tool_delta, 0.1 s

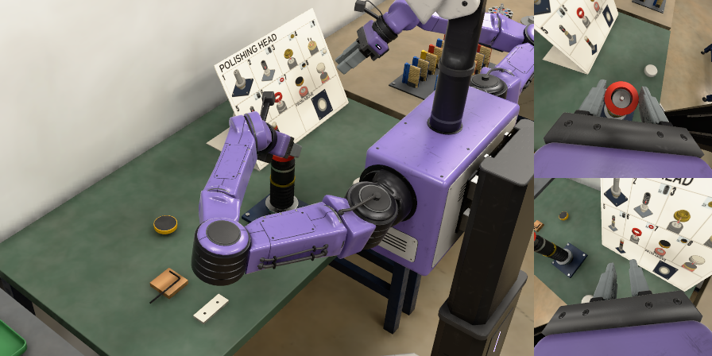R 204 958 1638, -71 71 -2, -3 0 100, 25. L 48 1004 1345, 37 65 66, 87 0 -49, 58. Base. Camera 1215, 1 63 78, 100 -1 0

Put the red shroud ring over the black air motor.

R500500500 L491500508500500500490 B500500500
